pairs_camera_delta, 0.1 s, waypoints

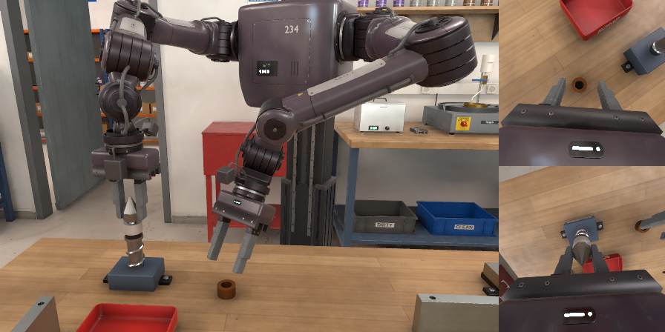R -222 87 681, 1 96 28, 98 5 -21, 31. L -43 174 668, -33 94 -11, -73 -18 65, 58. Base. Camera 419, 0 -96 -27

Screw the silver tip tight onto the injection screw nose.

R: position x=-1 y=-1 z=+0 rotation rx=+0.2 ry=+14.2 rz=+4.6 grip=-31 | L: position x=+0 y=+0 z=+0 rotation rx=+0.0 ry=+0.0 rz=+0.1 | base forward=+0 left=+0 turn_left=+0.0
